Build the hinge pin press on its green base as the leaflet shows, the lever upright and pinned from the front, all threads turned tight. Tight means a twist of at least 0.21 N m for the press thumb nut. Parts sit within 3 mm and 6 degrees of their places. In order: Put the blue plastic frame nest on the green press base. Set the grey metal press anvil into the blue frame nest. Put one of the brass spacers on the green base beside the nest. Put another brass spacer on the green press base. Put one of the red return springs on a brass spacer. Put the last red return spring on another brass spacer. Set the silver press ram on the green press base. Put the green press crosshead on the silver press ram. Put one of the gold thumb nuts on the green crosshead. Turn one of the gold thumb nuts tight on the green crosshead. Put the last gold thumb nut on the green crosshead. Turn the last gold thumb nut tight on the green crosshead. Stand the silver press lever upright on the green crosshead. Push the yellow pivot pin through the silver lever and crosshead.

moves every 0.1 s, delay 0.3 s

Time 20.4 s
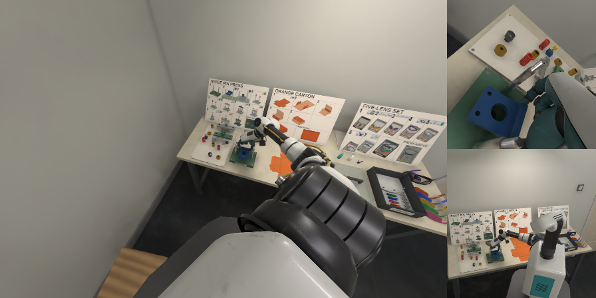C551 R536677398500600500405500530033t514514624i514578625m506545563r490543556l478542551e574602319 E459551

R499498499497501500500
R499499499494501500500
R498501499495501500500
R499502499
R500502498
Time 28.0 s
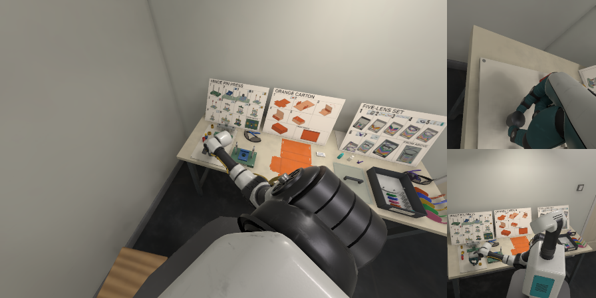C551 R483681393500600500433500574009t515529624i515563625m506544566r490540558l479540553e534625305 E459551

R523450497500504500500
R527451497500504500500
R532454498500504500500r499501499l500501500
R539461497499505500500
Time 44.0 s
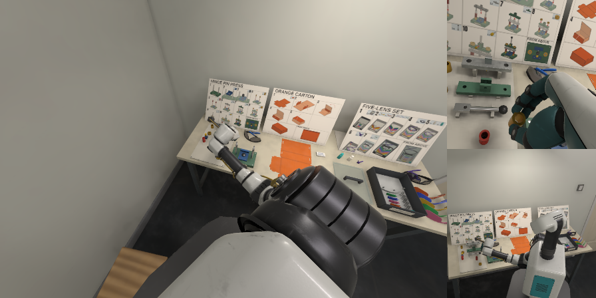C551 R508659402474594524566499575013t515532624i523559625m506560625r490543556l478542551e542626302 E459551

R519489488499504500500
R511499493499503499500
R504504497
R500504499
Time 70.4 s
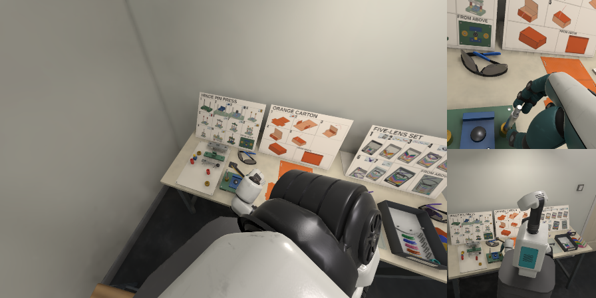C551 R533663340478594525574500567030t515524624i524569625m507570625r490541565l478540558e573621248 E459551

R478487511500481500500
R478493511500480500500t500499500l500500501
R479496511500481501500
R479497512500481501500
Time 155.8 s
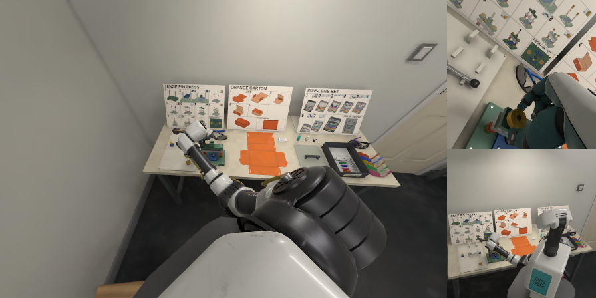C551 R475657391501600499497501600014t515526624i516568625m507543570r490540562l479540556e516625300 E459551

R499498499500496501500i499497500
R499498498500524501500t500503499i500498499
R499499498500545500500t501509497i502493498m500500498r500500498l500501498
R499499498500557500500t502514496i502488497m500500497r500500497l501500497
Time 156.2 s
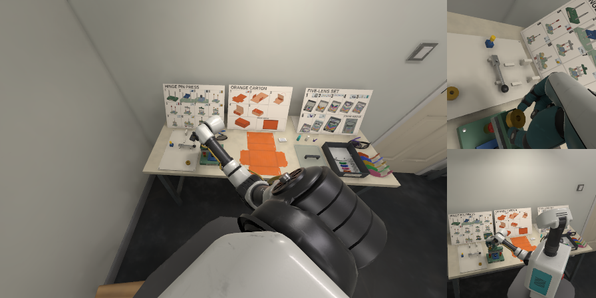C551 R474656391501600500434500575013t515527625i515568625m507543573r490540565l479539559e530624306 E459551

R499499499500561500500m500500497r500500497l501501497
R499498499500562500500i501487497m500500497r500500497l501501497
R500498499500562499500m500500497r500500497
R500498499501561499500m500500497r500500497l500500498
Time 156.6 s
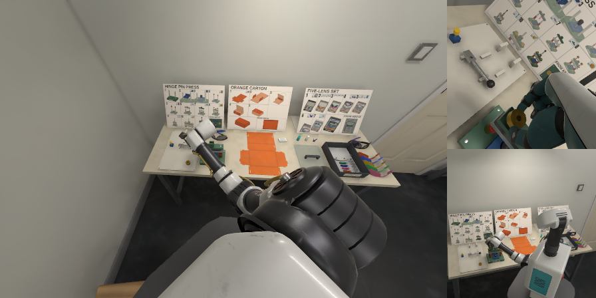C551 R475657391500600499482501598010t514530624i516566625m507543572r490540564l479539558e520626300 E459551

R499498498501558498500t502510497i501490497l500500498
R500498498500538498500t501504499i501497499m500500501r500500501l501500500
R500498499500512499500t500499500i500501500l500500501
R501498499500481500500t500497500i500503500
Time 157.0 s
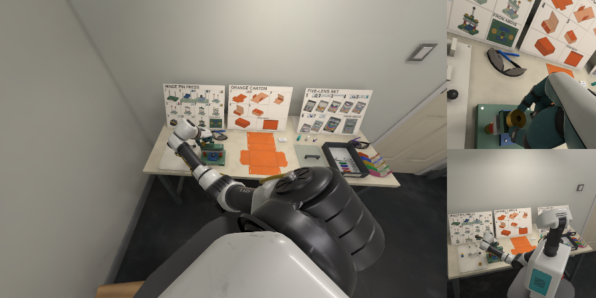C551 R475657391499600500564501577010t514529624i515565625m507543568r491540561l479540555e502618304 E459551

R501498499500456500500t500497500i500503500l500500501
R501498499500443500500
R500498499500440500500t500499500
R500498499500438500500t500499500m500500501r500500501
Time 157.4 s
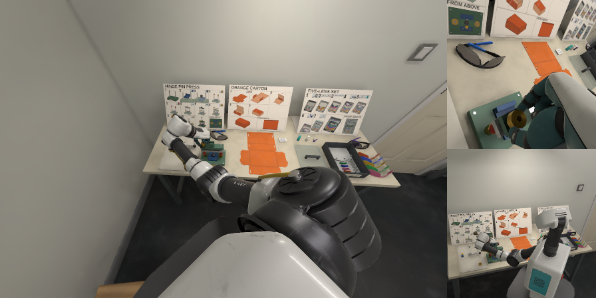C551 R475657391500600500578500562013t514527624i515567625m507543569r491540561l479540555e499614307 E459551

R499498500500438501500t501498500m500500503r500500502l500500502
R499498500500441501500m499500504
R499497500500443501500t501502500i500499500m499500504r499500504l500499504
R499497499500460501500t501504500i500497500
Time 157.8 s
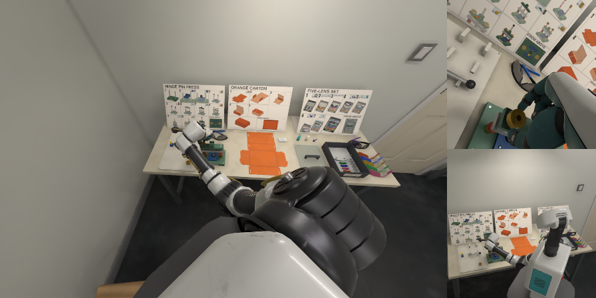C551 R475657391501600499505501600016t514525624i515569625m507543569r491540562l479540556e514625300 E459551

hold
Rt500503500i500497500
Rt500501500i500499500
Rt500506499i500495499m500500499r500500498l500500498
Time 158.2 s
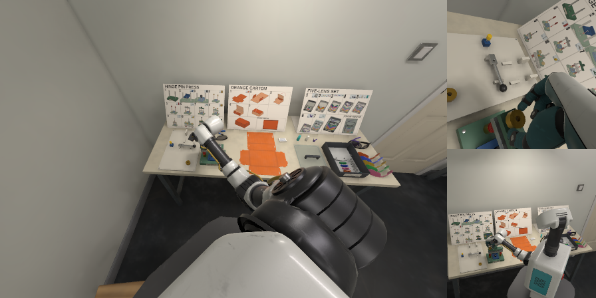C551 R474657391501600500436501577015t515526624i515569625m506543574r490540566l479539560e529624306 E459551

Rt501511497i501490497m500500497r500500497l501500497
Rt501513497i501488497
R500498499500507500500t502513497i502488497m500500497r500500497l501501497
R500498500501527500500m500500497r500500497
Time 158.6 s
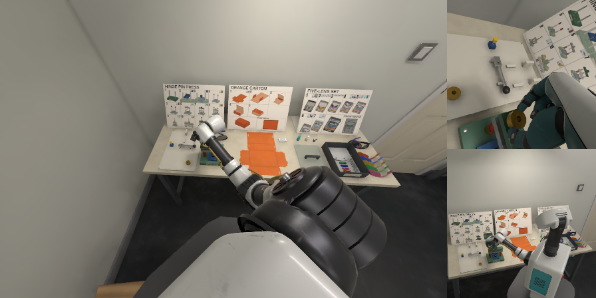C551 R474657391501600500434501575011t515528624i515566625m506543573r490540565l478539559e530624307 E459551

R500499500501546500500m500500497r500500497l501500498
R500499499500557500500t501514496m500500497r500500497l500500498
R499499499500561500500
R499499500500562499500t501513496m500500497r500501497l500500498
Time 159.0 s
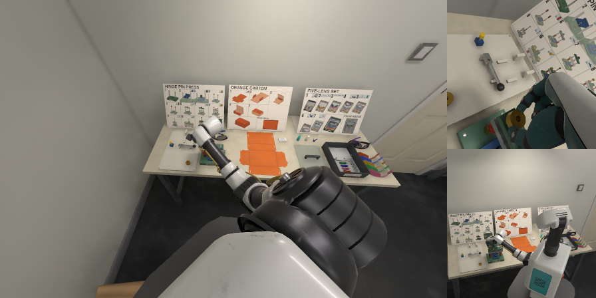C551 R474657391500600500455500589010t515529624i516565625m506543569r490540562l479540555e527625304 E459551

R500499499501562499500
R500499499501561499500t503513496m500501497r500501498l500501498
R500498499500556499500t502510498i500492498m500501499l500501499
R500498499500535499500t501504499i500497499m500500501r500500501l500500501
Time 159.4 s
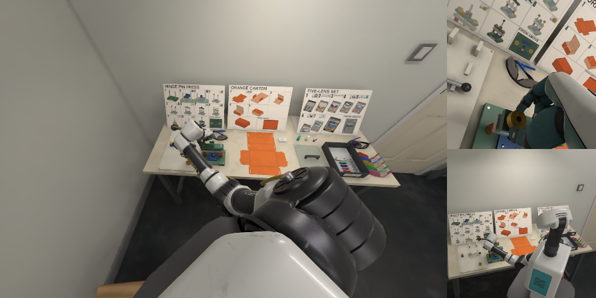C551 R475657391499600499538501592010t514529624i516565625m506543565r490540558l479540553e510623301 E459551

R501498499500508499500t500499500i500501500
R501498499500477500500t501497500i501503500
R501499499500455500500t501497500i501503500
R501499498500443500500i500502500
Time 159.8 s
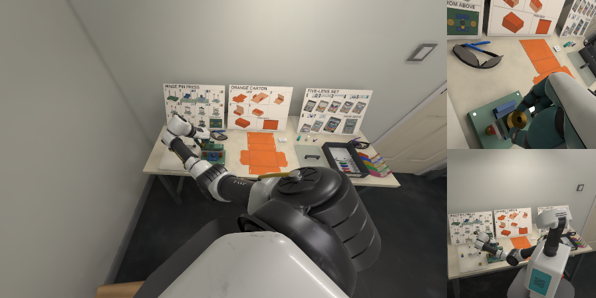C551 R475657391500600501585500552011t513528624i516565625m506544565r490541558l478540553e497612309 E459551

R500498499500439500500i499500500
R500498500501438500500t500499500m500500501
R499498500501438500500i500501500m500500505r500500503l501499502
R499498499501440500500t501499500i500502500m500500506r500500504l501498503
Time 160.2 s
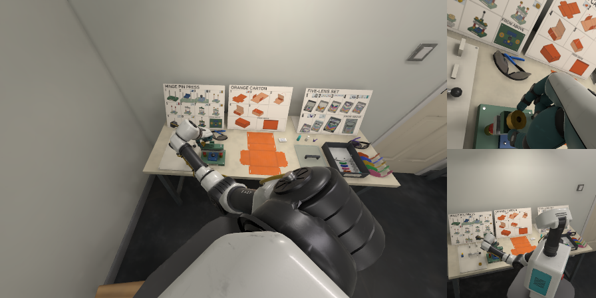C551 R475657391500600500537501593016t514525624i516568625m506544565r490541558l478540553e506621302 E459551

R498497499500443501500t501503500i499499500m500500507r500500507l500499506
R499497499500462501500t501504500
R499497499500487501500t500504500i499497500
R499498498500516501500t500499500i500499500
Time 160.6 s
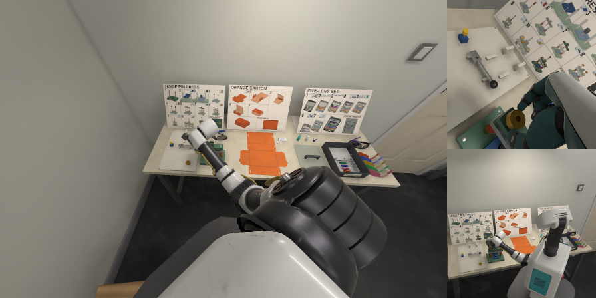C551 R475657391501600500453500588017t514524624i516569625m506543571r490540562l479538556e524626302 E459551

R499499498500540501500t501503499i501497499r500500499l501501499
R499499498500554500500t501509498i501493498m500500497r500500497l501501498
R499498499500560500500t502515497i502488497l501500497
R499498499500562500500t502513497m500500497r500500497l501500497
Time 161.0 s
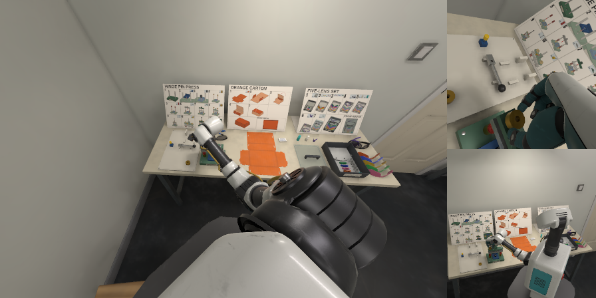C551 R474657391500600500448500586014t515526624i515567625m506543574r490540566l478539560e528625305 E459551

R499498499500563500500m500500497r500500497
R499498499500562499500i501489497m500500497r500500497l500500498
R499498499500560499500
R499498499500545499500t501506499i500495499
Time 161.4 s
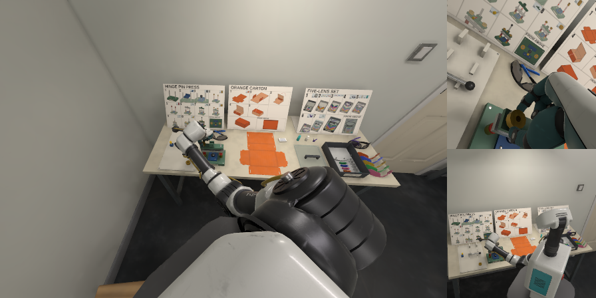C551 R475657391499600499530501595011t514529624i516565625m506543570r490540562l479539556e512624300 E459551

R500497499500520499500t501500500i501500500m500500502r500500501l500500501
R500498499500489499500t501497500i501502500
R500498500500463500500
R501498499500447500500r500500501
